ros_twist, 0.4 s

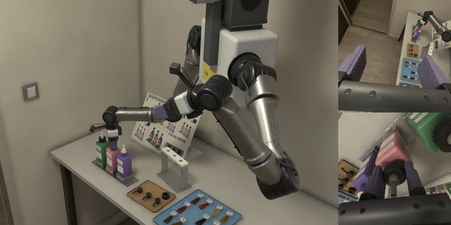R 419 -455 172, 0 0 -100, -10 -99 0, 37. L 389 354 779, 43 -75 -51, -86 -51 3, 94. Base. Camera 743 1352 1313, -29 -84 -46, -95 32 1

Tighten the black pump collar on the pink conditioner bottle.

right_twist: {linear: {x: -0.001, y: -0.001, z: 0.000}, angular: {x: 0.00, y: 0.00, z: 0.03}}
right_gripper: {position: 0.052}
left_twist: {linear: {x: 0.000, y: 0.000, z: 0.000}, angular: {x: 0.00, y: 0.00, z: 0.00}}
left_gripper: {position: 0.094}
cmd_vel: {linear: {x: 0.000, y: 0.000}, angular: {z: 0.000}}
